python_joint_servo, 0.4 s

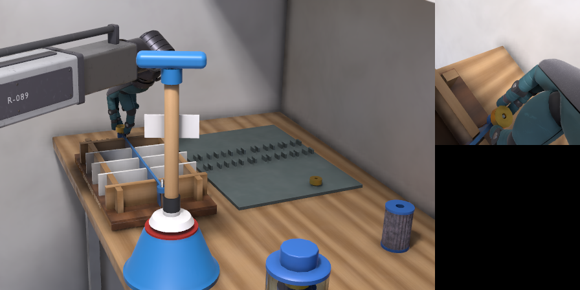R joints -37 89 140 36 -82 -80, 488 465 90, 0 -1 -100, -40 92 -1, 22, tips 15 26 122, 24 64 123, 6 64 123, -8 32 79, -18 32 70. Torso joints 622. Base. Camera 180 -1125 683, 30 88 -37, 95 -32 2
arm.servo_j([-0.637, 1.553, 0.140, 0.630, -1.428, -1.396])
arm.gripper.move(0.022)
arm.move_thumb(0.015, 0.026, 0.122)
arm.move_index(0.024, 0.064, 0.123)
arm.move_middle(0.006, 0.064, 0.123)
arm.move_ring(-0.008, 0.032, 0.079)
arm.move_little(-0.018, 0.032, 0.070)
torso.move(0.622)
base.move(0.000, 0.000, 0.000)

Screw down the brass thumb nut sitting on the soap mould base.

arm.servo_j([-0.696, 1.549, 0.071, 0.399, -1.029, -0.699])
arm.gripper.move(0.005)
arm.move_thumb(0.016, 0.043, 0.117)
arm.move_index(0.023, 0.057, 0.121)
arm.move_middle(0.006, 0.057, 0.120)
arm.move_ring(-0.008, 0.030, 0.072)
arm.move_little(-0.016, 0.031, 0.064)
